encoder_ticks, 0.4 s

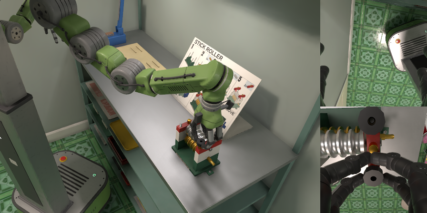R joints 90 51 1 62 117 151 148, 84 -778 159, 0 0 -100, -51 -86 0, 0, tips 18 -8 141, 18 3 139, -18 18 146, -18 -20 146. L joints 10 -38 93 62 75 -165 132, 417 257 161, 0 0 -100, -38 -92 0, 126, tips 18 74 147, 18 -74 147, -18 -74 147, -18 74 147. Torso joints 712. Base. Camera -535 -936 809, 68 36 -63, 48 -88 2
3068,2634,2056,2753,3381,3771,3735,0,18,-8,141,18,3,139,-18,18,146,-18,-20,146,2163,1621,3110,2758,2900,176,3552,126,18,74,147,18,-74,147,-18,-74,147,-18,74,147,712,0,0,2048

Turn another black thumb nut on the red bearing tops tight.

3066,2637,2053,2751,3387,3765,3740,20,18,-29,147,18,22,146,-18,29,146,-18,-32,146,2162,1622,3110,2756,2899,176,3553,126,18,74,147,18,-74,147,-18,-74,147,-18,74,147,712,0,0,2048
